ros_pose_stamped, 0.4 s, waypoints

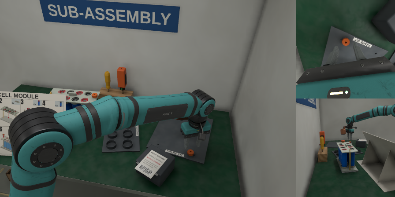R 633 -455 868, 0 1 -100, -55 84 0, 44. Camera -72 -461 1587, 78 23 -58, 30 -95 2
pose: {position: {x: 0.6330, y: -0.4551, z: 0.8677}, orientation: {x: -0.287, y: 0.958, z: 0.003, w: 0.002}}
gripper: {position: 0.0443}

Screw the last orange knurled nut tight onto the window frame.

pose: {position: {x: 0.6313, y: -0.4538, z: 0.8288}, orientation: {x: -0.287, y: 0.958, z: 0.003, w: 0.002}}
